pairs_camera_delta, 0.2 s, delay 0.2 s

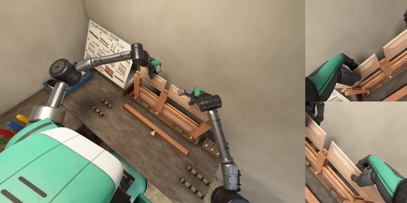R 199 2 702, -13 44 89, 35 -82 46, 7, tips 19 38 124, 21 63 125, 2 58 123, -10 40 66, -21 39 60. L 2 -143 754, -9 53 84, -67 59 -45, 9, tips 16 -35 125, 21 -60 125, 4 -58 124, -10 -40 61, -21 -40 55. Base. Camera 964, 12 -49 -87

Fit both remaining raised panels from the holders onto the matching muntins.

R: position x=-4 y=+16 z=+29 grip=-7 thumb thumb_x=+1 thumb_y=+25 thumb_z=-11 index index_x=+0 index_y=-12 index_z=-4 middle middle_x=+2 middle_y=-10 middle_z=-5 ring ring_x=+0 ring_y=+0 ring_z=+0 little little_x=+0 little_y=+0 little_z=-1 | L: position x=-4 y=+16 z=+30 grip=-9 thumb thumb_x=+1 thumb_y=-15 thumb_z=-5 index index_x=+0 index_y=+8 index_z=-3 middle middle_x=+0 middle_y=+7 middle_z=-3 ring ring_x=+0 ring_y=+0 ring_z=+0 little little_x=+1 little_y=+0 little_z=+0 | base forward=+0 left=+0 turn_left=+0.0
